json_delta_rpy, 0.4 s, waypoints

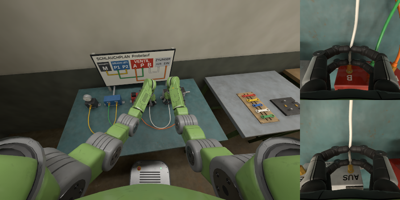R 614 -163 36, 1 0 -100, -10 100 0, 0, tips 18 -8 131, 18 7 131, -18 10 129, -18 -9 129. L 591 3 36, 1 0 -100, -13 99 0, 0, tips 19 8 131, 18 -7 131, -18 -10 130, -18 10 130. Base. Head 0 54. Camera 103 -2 779, 59 0 -81, 0 -100 0

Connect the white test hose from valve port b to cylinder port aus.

{"right": {"position": {"x": 20.3, "y": 1.6, "z": 6.0}, "rotation": {"roll": -0.1, "pitch": -0.3, "yaw": 0.1}, "thumb": {"thumb_x": 0.0, "thumb_y": 19.4, "thumb_z": -16.3}, "index": {"index_x": 0.0, "index_y": -30.0, "index_z": -25.1}, "middle": {"middle_x": 0.0, "middle_y": -26.3, "middle_z": -20.9}, "ring": {"ring_x": 0.0, "ring_y": 26.8, "ring_z": -21.7}}, "left": {"position": {"x": 20.8, "y": 2.2, "z": 6.7}, "rotation": {"roll": 0.0, "pitch": -0.6, "yaw": 0.0}, "thumb": {"thumb_x": -0.1, "thumb_y": -19.7, "thumb_z": -16.9}, "index": {"index_x": 0.0, "index_y": 28.7, "index_z": -25.9}, "middle": {"middle_x": 0.0, "middle_y": 28.1, "middle_z": -22.1}, "ring": {"ring_x": 0.0, "ring_y": -26.6, "ring_z": -21.9}}, "base": {"forward": -0.6, "left": -0.1, "turn_left": 0.0}, "head": {"pan": -0.1, "tilt": -0.1}}
